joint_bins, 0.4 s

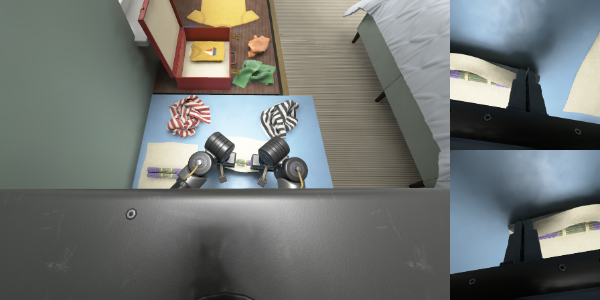R joints -8 -9 -2 109 -41 -105 47, 339 -153 883, 1 0 -100, 12 99 0, 2. L joints 5 -3 -42 97 0 -101 35, 361 16 885, 3 0 -100, 13 99 0, 2. Torso joints 945. Base. Head 0 66. Camera 109 0 1617, 41 0 -91, 0 -100 0

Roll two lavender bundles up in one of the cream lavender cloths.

144 133 124 113 147 130 116 5 139 121 138 111 127 135 120 5 128 128 128 128 128 128
